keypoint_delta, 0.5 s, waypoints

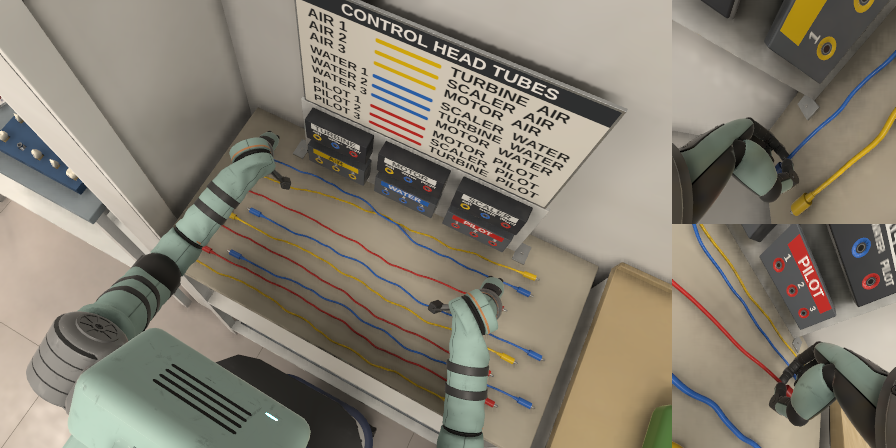R 304 1104 283, 21 97 -13, 53 0 85, 0, tips 15 32 90, 16 44 92, 6 37 54. L -172 1099 625, -23 97 7, -29 0 -96, 0, tips 15 -32 90, 16 -44 92, 5 -37 54. Base. Camera 1130, -1 92 39, 100 1 0

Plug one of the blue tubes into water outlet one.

R492464506504501507495502521t503519486i505481484m500501499 L497436463504500512516501506t503480486i505518484m500499498 B500500500
